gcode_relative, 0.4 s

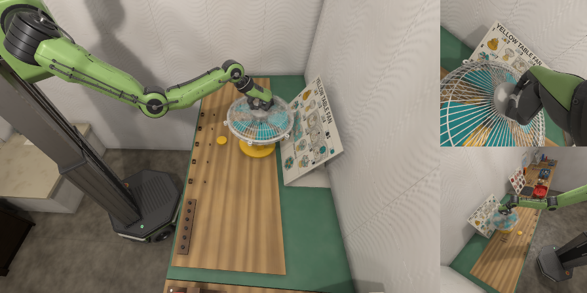R 654 -430 238, -1 -7 -100, 82 -57 3, 4, tips 20 33 107, 19 58 108, 6 45 63, -10 43 56. Base. Camera 190 -933 887, 28 54 -79, 84 -53 -7

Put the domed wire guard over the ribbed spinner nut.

G91 G1 X0.3 Y0.2 Z-5.8 A0.2 B-0.1 C0.3 S0.0
M100 (thumb) -1.6 -0.3 0.1
